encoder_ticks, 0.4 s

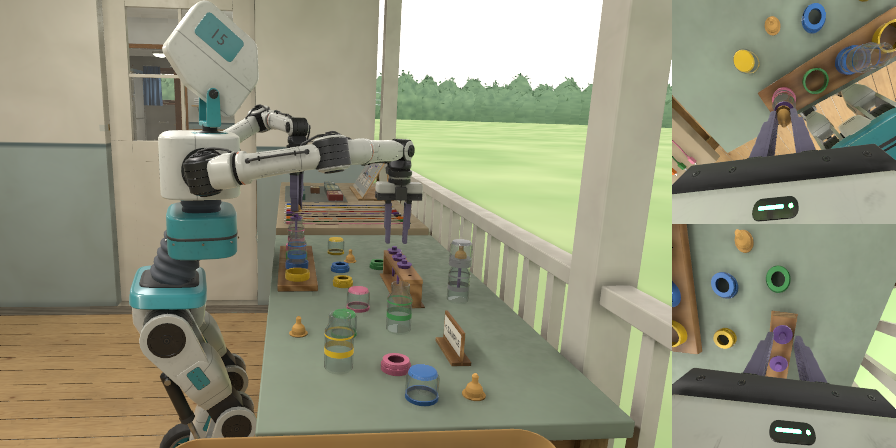R joints 102 19 -103 60 -76 88 -41, 588 -153 120, -1 0 -100, 98 -18 -1, 39. L joints 119 41 -102 122 113 -85 46, 346 139 169, -1 0 -100, -54 -84 0, 24. Torso joints 327. Base. Camera 24 -1574 493, 25 94 -21, 97 -25 2
3207,2270,878,2729,1187,3054,1587,39,3407,2512,890,3438,3335,1077,2568,24,327,0,0,2048

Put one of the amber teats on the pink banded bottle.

3209,2273,879,2735,1186,3051,1590,34,3407,2511,890,3438,3336,1077,2568,22,327,0,0,2048
